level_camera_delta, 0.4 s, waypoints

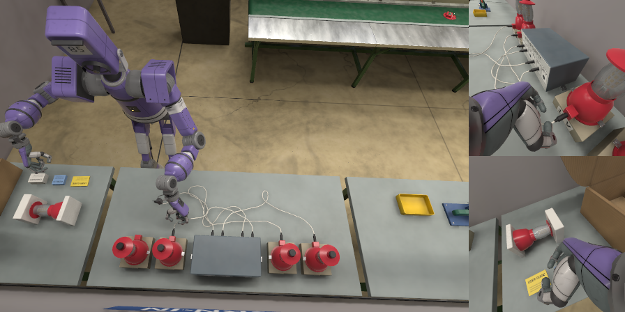R -870 1082 517, 70 72 0, -49 48 -72, 11, tips 17 28 106, 17 66 108, 6 43 74, -10 40 66. L -248 1162 263, -40 78 -48, -92 -33 23, 12, tips 18 -28 106, 17 -66 107, 7 -43 74, -10 -40 66. Base. Camera 1254, 3 88 48, 100 -3 0

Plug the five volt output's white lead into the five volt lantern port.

R500500500500500500501t500500500i500500500m500500500r500500500 L491494534490550496501t500500500i500499500m500500500r500500500 B500500500
